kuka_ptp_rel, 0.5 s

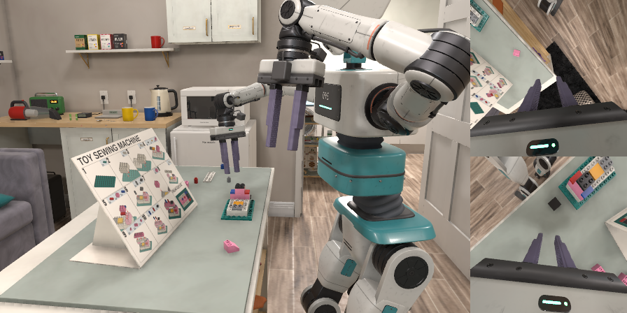R joints 101 72 -108 112 -79 79 -79, 387 -314 910, -8 17 -98, 90 44 1, 32. L joints 134 65 -97 121 -69 110 -81, 353 312 1141, 15 13 -98, -68 73 -1, 41. Torso joints 366. Base. Camera 541 1061 1303, -12 -96 -24, -99 12 -2

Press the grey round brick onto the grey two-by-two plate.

R: PTP_REL {A1 -5.57, A2 -2.36, A3 0.57, A4 -20.22, A5 5.02, A6 9.23, A7 -47.83}
